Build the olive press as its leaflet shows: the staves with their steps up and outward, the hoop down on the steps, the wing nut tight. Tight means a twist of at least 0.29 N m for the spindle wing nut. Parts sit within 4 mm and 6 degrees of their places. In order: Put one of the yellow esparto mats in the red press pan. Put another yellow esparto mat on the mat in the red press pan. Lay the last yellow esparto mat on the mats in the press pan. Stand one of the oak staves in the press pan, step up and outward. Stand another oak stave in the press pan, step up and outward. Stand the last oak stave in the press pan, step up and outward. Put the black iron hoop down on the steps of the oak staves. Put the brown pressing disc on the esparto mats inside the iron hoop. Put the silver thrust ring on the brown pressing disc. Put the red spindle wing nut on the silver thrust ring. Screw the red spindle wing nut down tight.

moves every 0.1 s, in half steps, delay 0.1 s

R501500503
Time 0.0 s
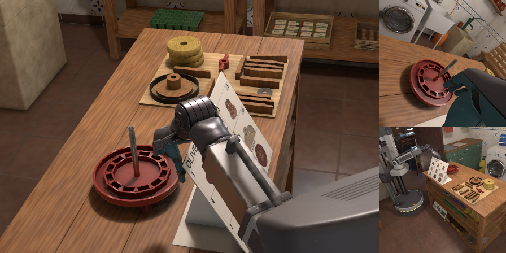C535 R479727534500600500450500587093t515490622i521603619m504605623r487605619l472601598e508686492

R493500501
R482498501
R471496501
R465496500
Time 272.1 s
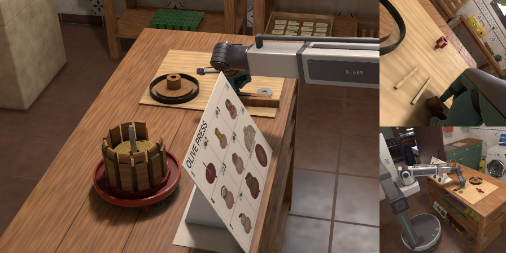C535 R531773679517598496525500597014t515525622i515570623m506536586r491532579l482532570e541719641

hold
hold
hold
R491502505
R486504508500502500500t500502500i500495499
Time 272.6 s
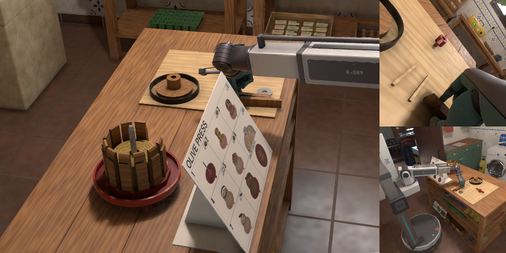C535 R532773679517598496525500597014t515525622i515570623m506536586r491532579l482532570e540719641

R483506507t500505500i500494499
R487508505t500506500i500493499
R490508503t500508500i501493499
R495508503t500509500
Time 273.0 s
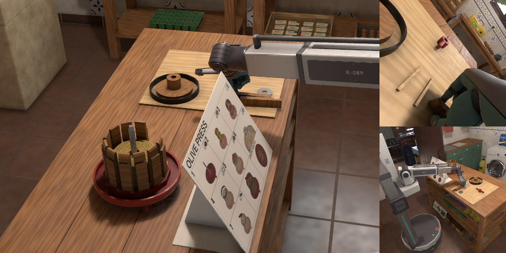C535 R529775680517598496526500596005t515530622i516563622m506536586r491532579l482532570e538721642

Rt500504500i501496499
R498502501t500504500i500498500
Rt500501499i499506501r500500499
Rt501506497i500501500m500499497r500499496l501500497
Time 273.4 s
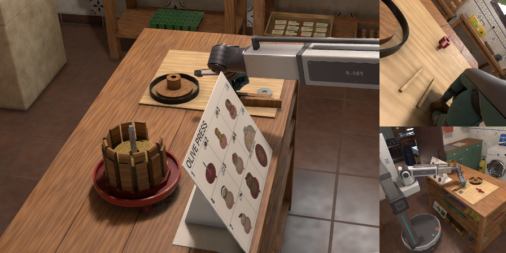C535 R529776680517598496526500597000t515536622i516559622m506536586r491532579l482532570e537721642

Rt501509497i501495499m500498496l502499496
Rm500498496r500499496
Rt500506499m500498496r500499496l502499496
Rm500498496r500499496l501499496
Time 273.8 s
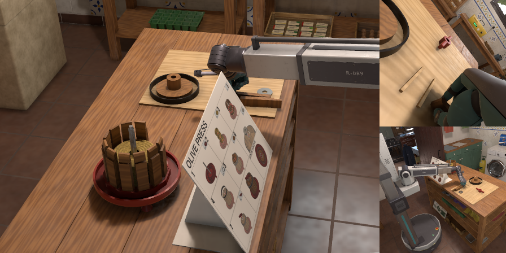C535 R529775680517598496526500597000t516539621i516561622m506535583r491531575l483531566e537721642

Rt500507499m501499496r500499496l501499496
R500498500t500507498i500494498m501499496r500499496l501500497
R502494499m500499496r500499496
R506486499m500499496r500499496l500501498
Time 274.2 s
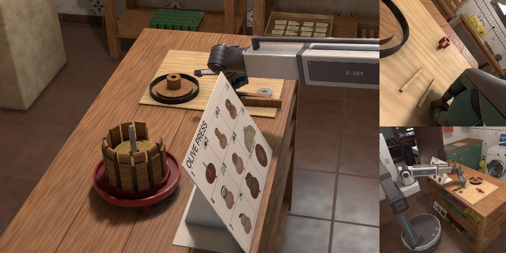C535 R529775680517598496526500597000t516540621i516561622m507534579r492529571l484530561e538721642

R511472499i501493499m500499496r500500496
R516460496499502503500
R526442493502502508500m500500496r500500497
R532426492504500511500
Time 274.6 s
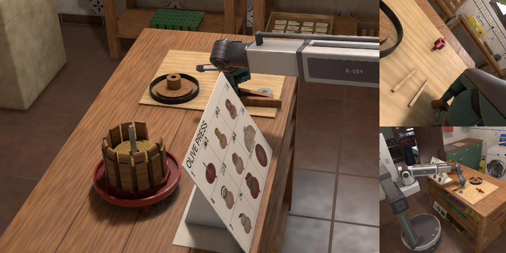C535 R531768679515599496527500596000t515540621i516561622m507533575r492529567l483531559e542713641

R538418491503500514500
R538416491503500514500
R534420491505500513500
R529430491504500511500
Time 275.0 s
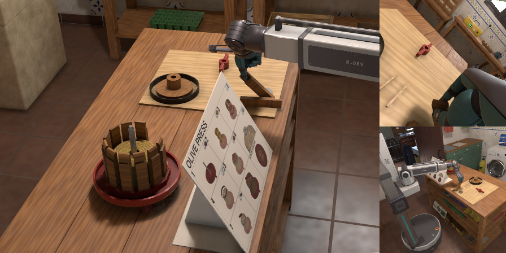C535 R539751677505600499527500596000t515540621i516560622m507533572r492529567l483531559e555698636

R522448495
R515464499501500502500t502508497i501495499r500501498
R506482499
hold
